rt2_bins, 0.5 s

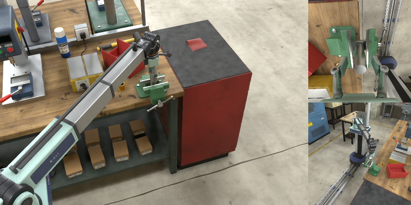R 748 591 173, 0 1 -100, -1 -100 -1, 65. Base. Camera 389 -721 1315, 19 69 -70, 95 -30 -4

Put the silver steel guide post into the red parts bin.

0 128 128 128 128 128 128 255 128 128 128
